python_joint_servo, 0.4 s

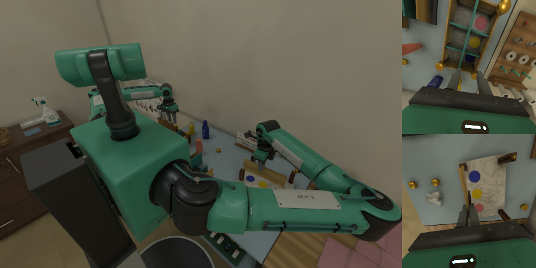R joints 80 50 -83 117 -97 92 -29, 510 -208 157, 1 0 -100, 100 10 1, 5. L joints 88 77 -89 114 88 -88 42, 499 429 180, 3 0 -100, -9 100 0, 38. Torso joints 659. Base. Camera -91 -458 772, 57 60 -56, 70 -71 -6
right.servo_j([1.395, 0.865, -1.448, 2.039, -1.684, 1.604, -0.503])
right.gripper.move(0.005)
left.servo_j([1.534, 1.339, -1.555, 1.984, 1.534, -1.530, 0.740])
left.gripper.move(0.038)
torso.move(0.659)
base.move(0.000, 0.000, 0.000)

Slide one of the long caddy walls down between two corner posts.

right.servo_j([1.365, 0.863, -1.463, 2.023, -1.710, 1.581, -0.515])
right.gripper.move(0.000)
